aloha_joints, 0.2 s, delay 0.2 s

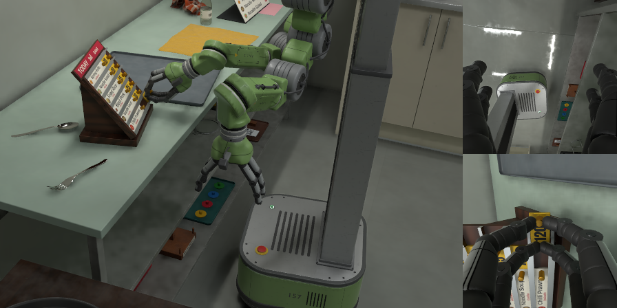R joints -51 2 22 84 117 84 22, 538 128 65, 79 3 -61, -60 -8 -79, 5, tips 18 -11 146, 18 10 146, -18 5 145, -18 -5 145. L joints 75 -20 79 55 119 149 -140, 186 583 90, 0 0 -100, 100 -8 0, 126, tips 18 74 147, 18 -74 147, -18 -74 147, -18 74 147. Torso joints 651. Base. Camera -12 1671 927, 15 -82 -56, -98 -21 4
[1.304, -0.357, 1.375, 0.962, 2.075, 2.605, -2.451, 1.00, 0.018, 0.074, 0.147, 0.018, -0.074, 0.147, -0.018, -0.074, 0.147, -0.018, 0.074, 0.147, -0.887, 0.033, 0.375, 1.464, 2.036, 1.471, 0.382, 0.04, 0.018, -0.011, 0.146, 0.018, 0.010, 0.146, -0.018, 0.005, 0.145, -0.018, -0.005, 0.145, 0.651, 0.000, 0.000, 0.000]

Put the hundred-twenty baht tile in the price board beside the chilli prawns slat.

[1.304, -0.357, 1.375, 0.962, 2.075, 2.605, -2.451, 1.00, 0.018, 0.074, 0.147, 0.018, -0.074, 0.147, -0.018, -0.074, 0.147, -0.018, 0.074, 0.147, -0.930, 0.097, 0.357, 1.402, 2.035, 1.464, 0.423, 0.00, 0.018, 0.001, 0.141, 0.018, -0.007, 0.138, -0.018, -0.009, 0.138, -0.018, 0.009, 0.138, 0.651, 0.000, 0.000, 0.000]
